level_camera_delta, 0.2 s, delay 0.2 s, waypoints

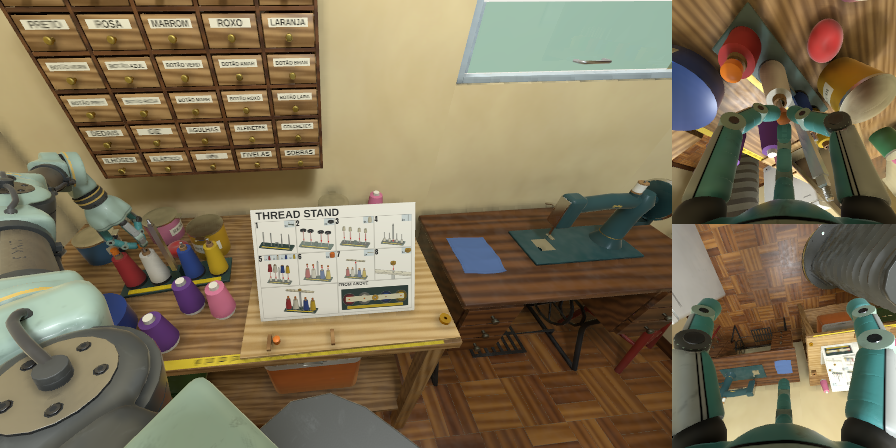R 456 132 -18, 0 100 0, -82 0 57, 142, tips 0 -82 147, 71 41 147, -71 41 147. L -539 530 550, 18 98 10, -3 -9 100, 11, tips 0 12 145, 11 -7 145, -13 -7 145. Base. Camera 1537, 0 65 76, 100 0 0

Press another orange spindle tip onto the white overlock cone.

R501501500500500500500m500500500 L501500501500500500489t498483490i478511485m526514481 B500500500
